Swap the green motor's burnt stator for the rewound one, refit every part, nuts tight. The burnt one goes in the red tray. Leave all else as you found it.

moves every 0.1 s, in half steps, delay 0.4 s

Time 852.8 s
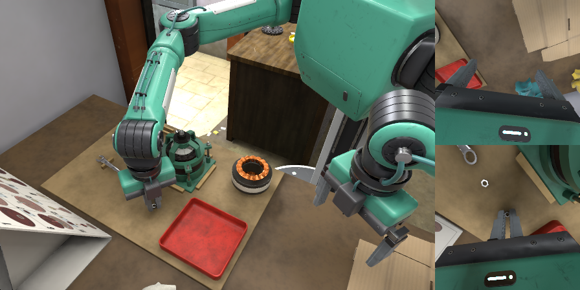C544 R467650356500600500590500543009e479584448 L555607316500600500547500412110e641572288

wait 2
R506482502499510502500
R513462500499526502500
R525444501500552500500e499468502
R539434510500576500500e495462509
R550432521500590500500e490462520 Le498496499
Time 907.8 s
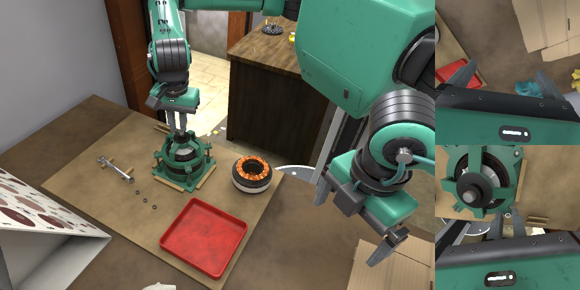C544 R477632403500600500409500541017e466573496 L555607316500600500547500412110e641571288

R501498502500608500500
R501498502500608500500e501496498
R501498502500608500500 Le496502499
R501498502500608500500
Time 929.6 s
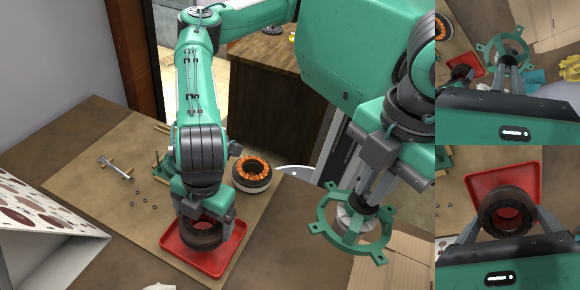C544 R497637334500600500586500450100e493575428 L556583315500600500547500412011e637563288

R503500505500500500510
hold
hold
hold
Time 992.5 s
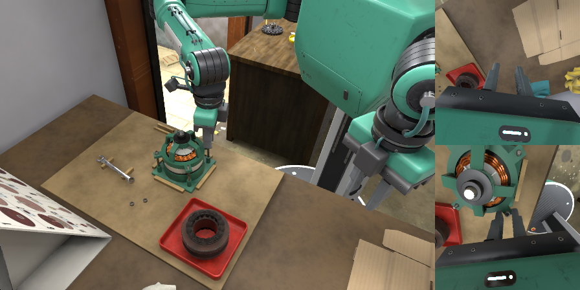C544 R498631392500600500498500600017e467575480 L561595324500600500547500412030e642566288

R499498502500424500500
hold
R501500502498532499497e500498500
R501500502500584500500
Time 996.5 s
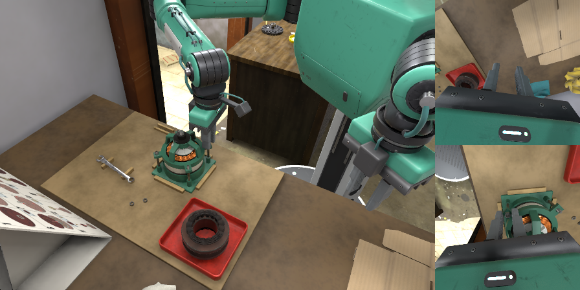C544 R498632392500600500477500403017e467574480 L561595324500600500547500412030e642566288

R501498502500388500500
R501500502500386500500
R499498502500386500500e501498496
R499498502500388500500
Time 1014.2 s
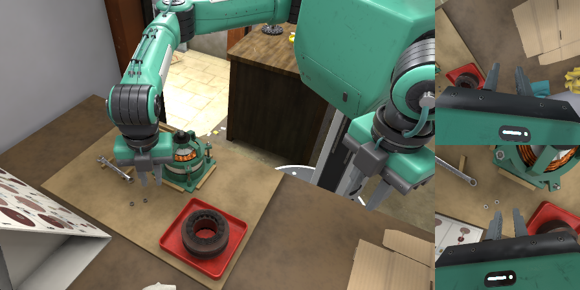C544 R463637360501600501597499524021e476580452 L561596324500600500547500412030e642567288

hold
R499518504
R499536504
R501534502
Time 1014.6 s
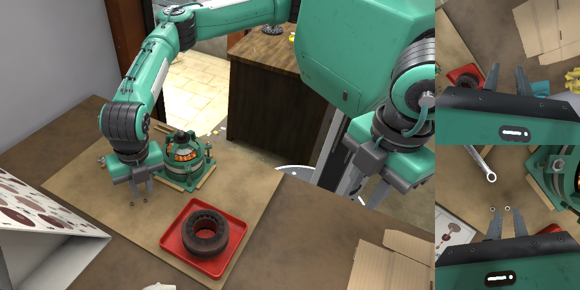C544 R460643361500600500590500544021e476583453 L561595324500600500547500412030e642566288

R501520502
hold
R501500502
R501498502500500500479
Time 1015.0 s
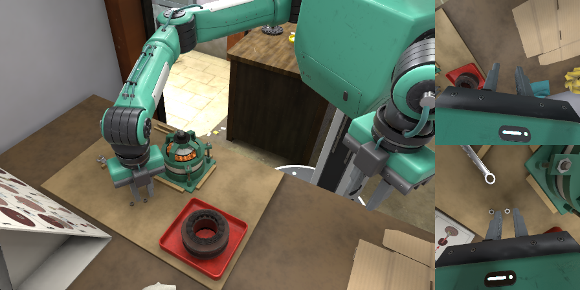C544 R460647361500600500590500544021e476585453 L561595324500600500547500412030e642566288

hold
hold
hold
hold
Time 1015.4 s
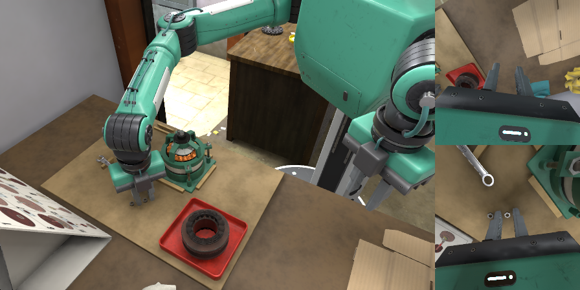C544 R460650361500600500590500544019e476587453 L561595324500600500547500412030e642566288

hold
R503482503500484500500
R507466504500462500500
R516456509500432500500e495474509
R527454514500406500500e492470512
R535456517500394500500e492478519
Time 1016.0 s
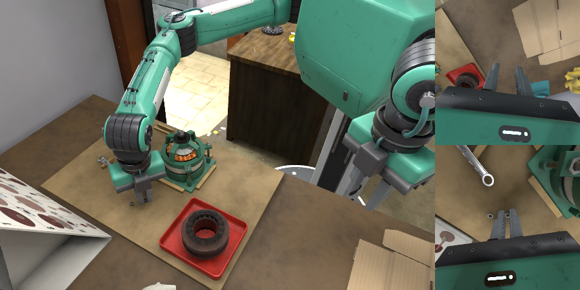C544 R460650361500600500589500545009e476586453 L561595324500600500547500412030e642566288

R538460518500392500500e492482519
R540462519501390498500e493480515
R542464519501390498500
R542464519500392500500
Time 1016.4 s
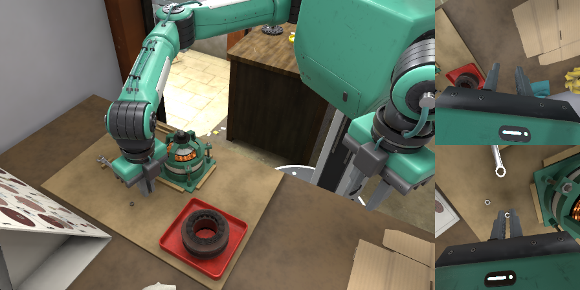C544 R464641363500600500550500587009e474580456 L561595324500600500547500412030e642566288

R544468522500392500500
R548470521501390498500e496486513
R548476521501392498500e497484511
R538492518501406498500
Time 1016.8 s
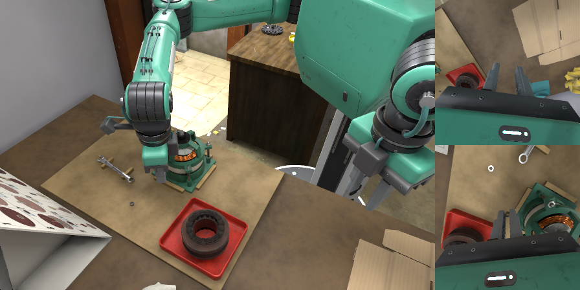C544 R473633366500600500469500595009e473576461 L561595324500600500547500412030e642566288

R531504516501422498500
R518506510500454500500
R507502504500484500500
R501498502
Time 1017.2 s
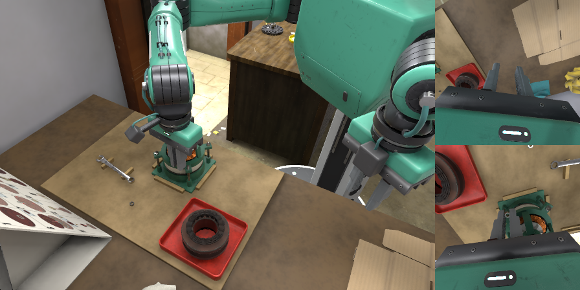C544 R483627370500600500409500542009e472574463 L561595324500600500547500412030e642566288

hold
hold
hold
R499500502
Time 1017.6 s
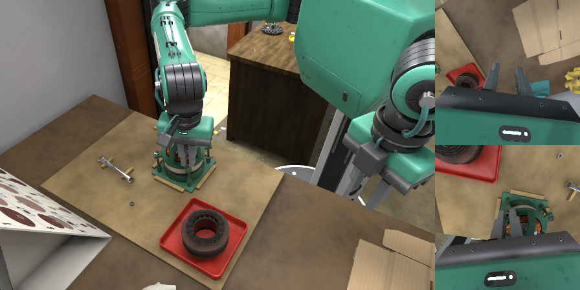C544 R486629371500600500401500514009e471575464 L561595324500600500547500412030e642566288

R499504502
R499506502
R501506502
R501508502
R501510502
R501508502
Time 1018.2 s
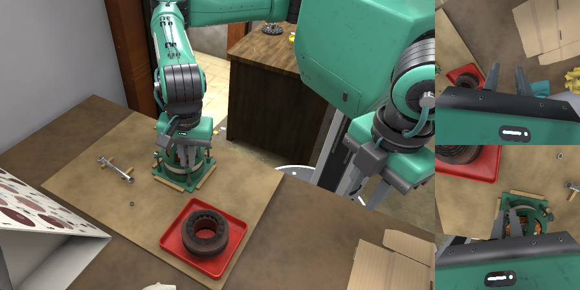C544 R486629371500600500401500515009e471575464 L561595324500600500547500412030e642566288

hold
hold
R501502502500548500500e501500496
R501502502500598500500
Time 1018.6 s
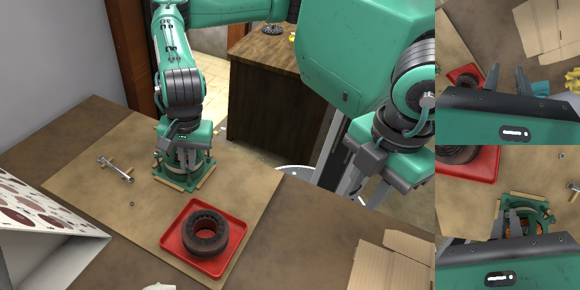C544 R486631371500600500401500515009e471577464 L561595324500600500547500412030e642566288

R501502502500614500500e502500501
R501502502499614502500
R501502502499614502500
R501502502500616500500e501502496
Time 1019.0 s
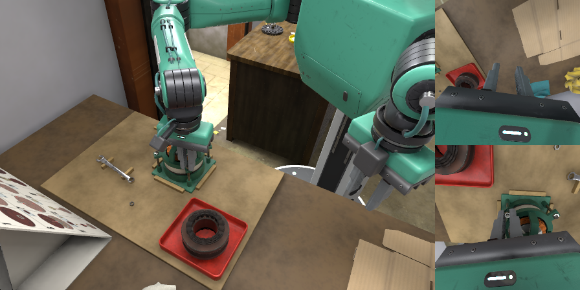C544 R486631371500600500408500539009e471576464 L561595324500600500547500412030e642566288

R502502501500616500500
R502502501500614500500
R502502501500616500500e502502494
R502502501500616500500
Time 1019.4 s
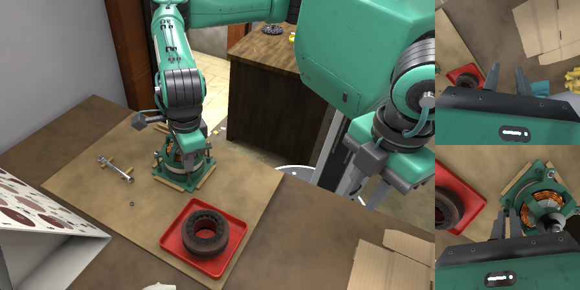C544 R486631371500600500481500598009e471576464 L561595324500600500547500412030e642567288

R502502501499616502500e502500494
R502502501499616502500
R502502501500616500500e501502496
R502502501498616499500
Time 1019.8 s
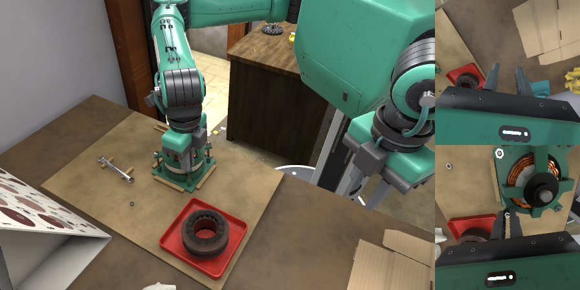C544 R486631372500600500563500578009e471576464 L561595324500600500547500412030e642566288

R502502501498614501500e501500498 Le500498500
R502502501499616502500
R500502500500616500500
R500502500498616499500e501500498
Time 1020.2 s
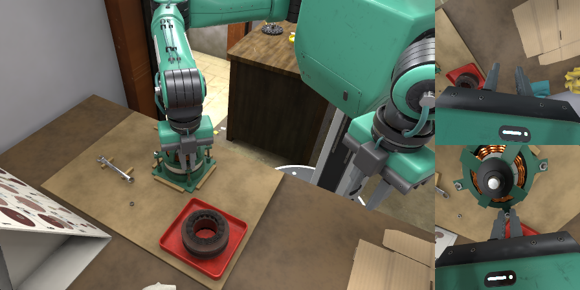C544 R486631372500600500600500502009e471576464 L561595324500600500547500412030e642566288

R500502500499616502500
R500502500499616502500
R500500500499616502500e501502496
R500498500499618502500
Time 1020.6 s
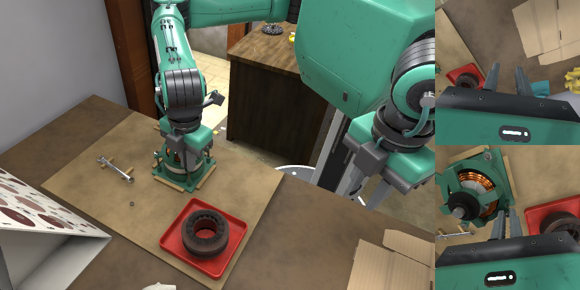C544 R486631372500600500565500424009e471576464 L561595324500600500547500412030e642566289

R500496500498618501500e501496498
R499496502499618502500
R501494502499616502500e501496496
R501492502499608502500
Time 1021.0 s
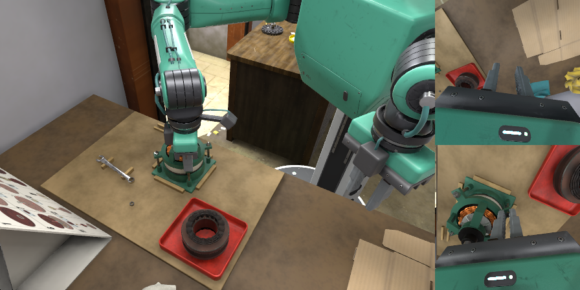C544 R486631371500600501484501401009e471576464 L561595324500600500547500412030e642565289

R501492502499566502500
R501492502499524502500
hold
hold
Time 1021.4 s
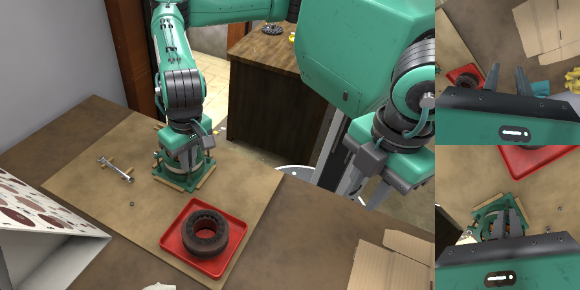C544 R486631371500600500419500441009e471575464 L561595324500600500547500412030e642565289

R501498502500500500500
hold
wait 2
R501498502500500500510
R501498502500500500508
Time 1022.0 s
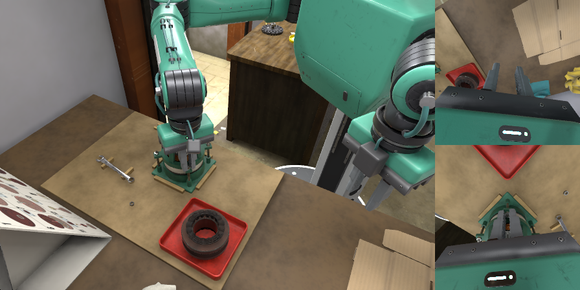C544 R486631371500600500409500459009e471576464 L561595324500600500547500412030e642565289

hold
R501496502500494500500
R501494502500486500500
R501494502498454499500
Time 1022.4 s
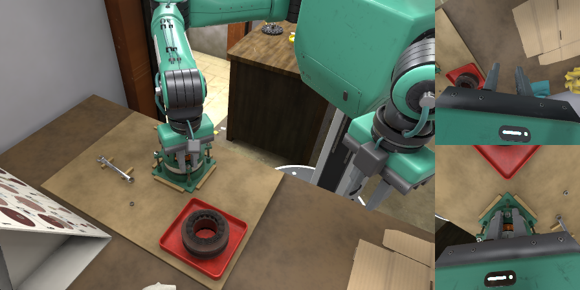C544 R486631371500600500409500459019e471576464 L561595324500600500547500412030e642565289

R501496502498412499500
R499498504500392500500e501502496
R501500502500388500500
R501500502500388500500e502502494
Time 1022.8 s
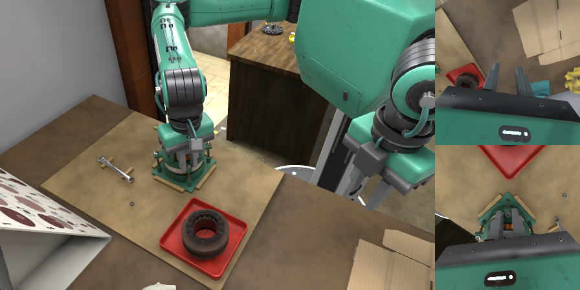C544 R487631371500600500417500444017e471576464 L561595324500600500547500412030e642565289

R501500502500388500500
R501498502500388500500e502500494
R501498502501388498500
R501498502501388498500e499502496
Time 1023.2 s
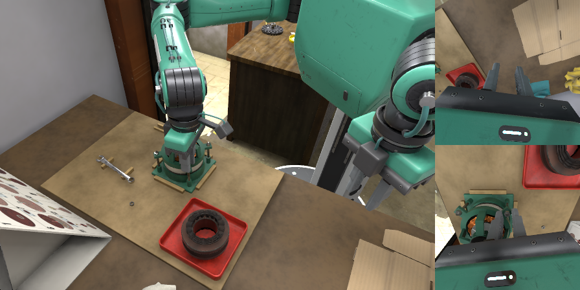C544 R486631371500600500477500403017e471576464 L561595324500600500547500412030e642565289

R501500502500388500500
R499498502500388500500e499500498
R501498504500386500500
R501498502500386500500
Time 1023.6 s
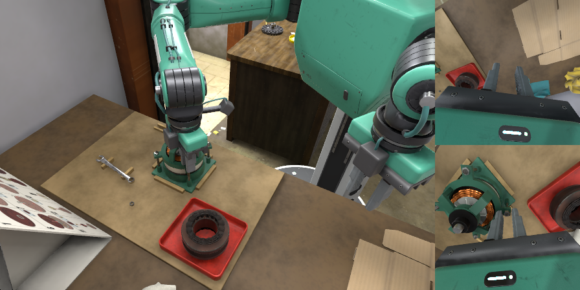C544 R486631371500600500567500425017e471576464 L561595324500600500547500412030e643565289

R501500502500388500500e501500498
R499498502500388500500
R499498502500388500500
R501500502500388500500e501502498
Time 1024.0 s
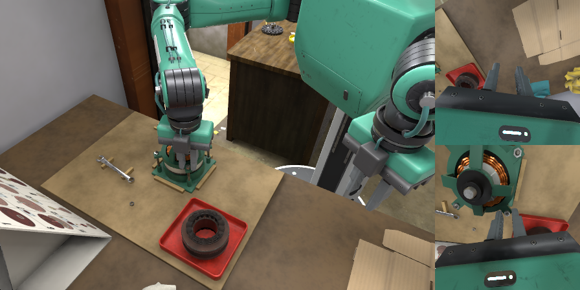C544 R486631371500600500600500502017e471577464 L561595324500600500547500412030e643565289

R501498502500386500500
R501498502500388500500
R501500502501388498500e500500500
R499498502500388500500
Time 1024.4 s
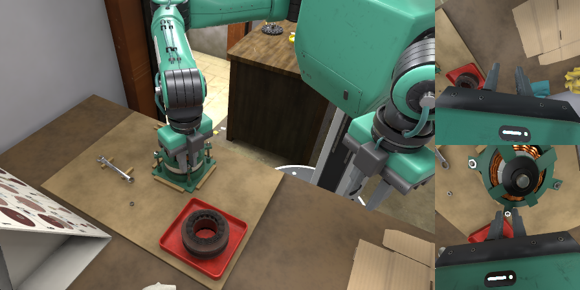C544 R486631371500600500572500570017e471577464 L561595324500600500547500412030e643565289

R499498502498388499500
R501500502500386500500e500502500
R501498504500390500492
R501496502500424500500
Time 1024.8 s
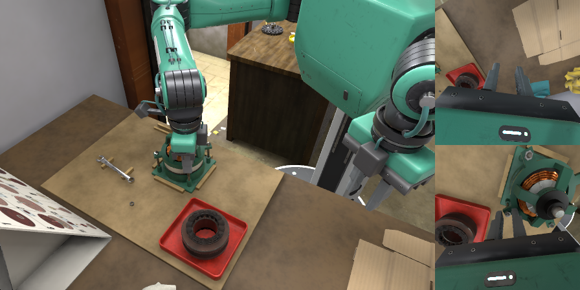C544 R486631371500600500494500600017e471577463 L561595324500600500547500412030e643565289

hold
R501498502500532500497e499500498
R501498502498584499500
R501498502498608499500e499502498
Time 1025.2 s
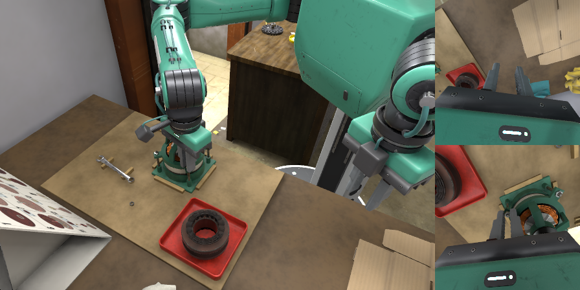C544 R486631371500600500421500561010e471577464 L561595324500600500547500412030e642565289

R502498501500612500500
R502500501500614500500e500500494
R502500501500616500500
R502498501500616500500e499500496
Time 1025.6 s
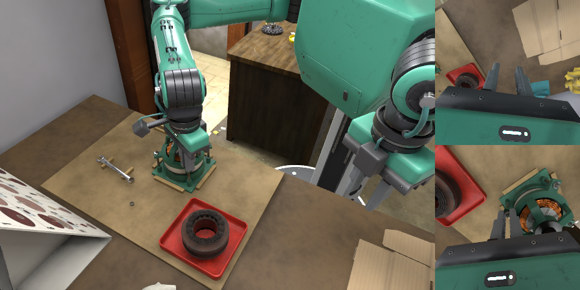C544 R486631371500600500459500591009e471577464 L561595324500600500547500412030e642565289

R502498501500614500500
R502498501499612502500
R502498501499614502500e499500496
R502500501498614499500
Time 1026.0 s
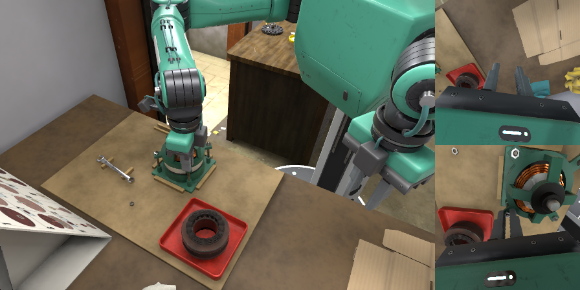C544 R486631372500600500544500590009e471576464 L561595324500600500547500412030e643565289

R502500499498614499500e499502498
R502498499499614502500
R502498501499614502500e501500496
R502498501498614499500
